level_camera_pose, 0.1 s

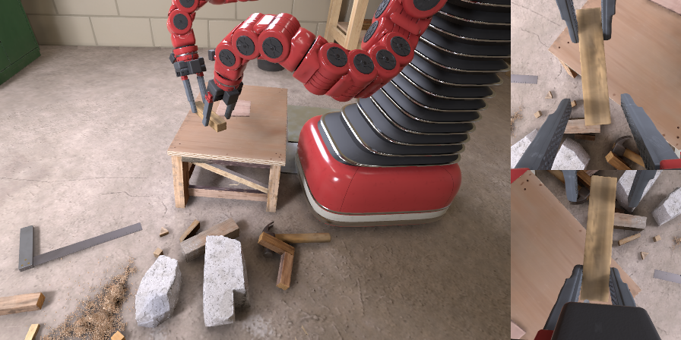R -148 438 827, 23 93 -30, -80 0 -60, 31. L -89 427 747, -23 92 31, 80 0 60, 62. Camera 823, 3 63 77, 100 -5 0
R463609457523593470420500440031 L478607437477592531580500560062

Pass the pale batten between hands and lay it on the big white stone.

R463609457523593470420500440021 L477609438477592531580500560062
